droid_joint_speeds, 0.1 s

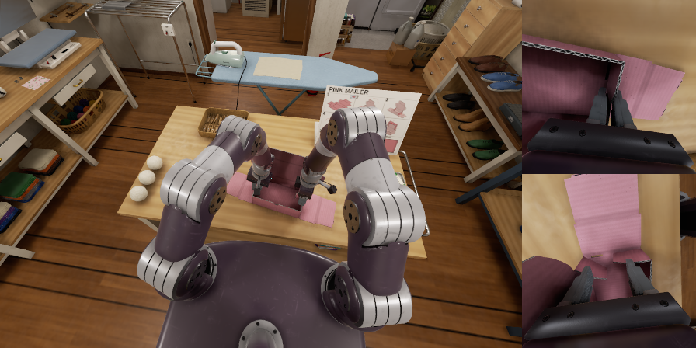R joints -12 40 28 97 -1 13 -67, 417 -114 75, 1 0 -100, -98 17 -1, 60. L joints -18 48 38 73 -17 24 23, 454 86 31, 2 12 -99, 19 97 12, 14. Torso joints 823. Base. Camera 9 9 845, 54 7 -84, 13 -99 0

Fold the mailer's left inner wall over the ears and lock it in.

[0.00, 0.00, 0.00, 0.00, 0.00, 0.00, 0.00, 0.37, 0.01, 0.05, 0.00, -0.04, -0.01, -0.01, 0.00, 0.85, 0.000, 0.000, 0.000, 0.00]
